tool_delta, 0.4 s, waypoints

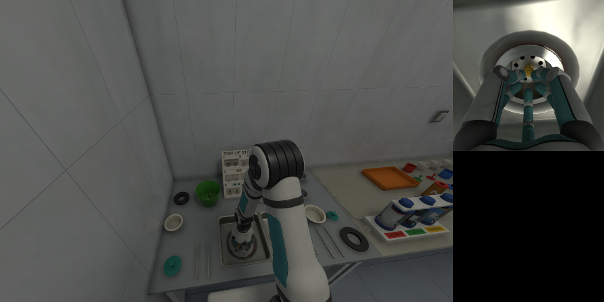R 80 860 386, 0 100 1, 60 0 -80, 26, tips 0 -22 147, 20 -7 146, 12 17 146, -13 17 147, -20 -7 146. Base. Camera 1648, 0 57 82, 100 0 0

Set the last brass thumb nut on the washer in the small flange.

R500500485500500500503t500499500i502500500m501501500r499501500l499500500 B500500500
